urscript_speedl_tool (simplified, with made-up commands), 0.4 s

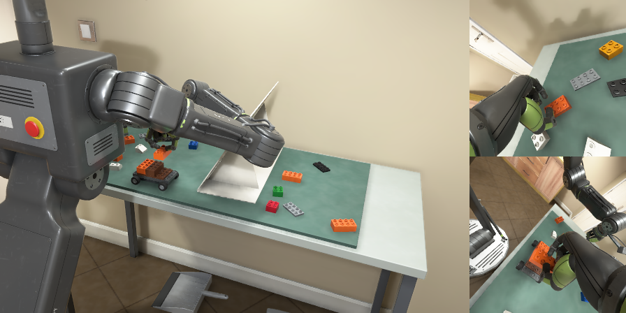R -201 555 1116, 1 100 0, -97 1 25, 8, tips 17 31 107, 18 62 108, 7 45 63, -10 42 56, -22 41 51. L -408 643 1430, -1 100 0, 45 0 -89, 11, tips 18 -28 106, 17 -66 108, 6 -43 74, -10 -41 66, -21 -39 60. Base. Camera 693, 2 45 89, 100 -4 0

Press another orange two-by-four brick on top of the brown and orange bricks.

right: speedl(in_tool([-0.026, 0.041, 0.091, 0.01, 0.01, 0.17]), a=5)
right: rq_move(255)
right: set_thumb([0.000, -0.002, 0.000])
right: set_index([0.000, 0.000, 0.000])
right: set_middle([0.000, 0.000, 0.000])
right: set_ring([0.001, 0.002, -0.002])
right: set_little([0.000, 0.000, 0.000])
left: speedl(in_tool([0.000, -0.001, 0.000, 0.00, 0.00, 0.00]), a=5)
left: rq_move(225)
left: set_thumb([0.000, 0.000, 0.000])
left: set_index([0.000, 0.000, 0.000])
left: set_middle([0.000, 0.000, 0.000])
left: set_ring([0.000, 0.000, 0.000])
left: set_little([0.000, 0.000, 0.000])
set_base([0.000, 0.000, 0.000])
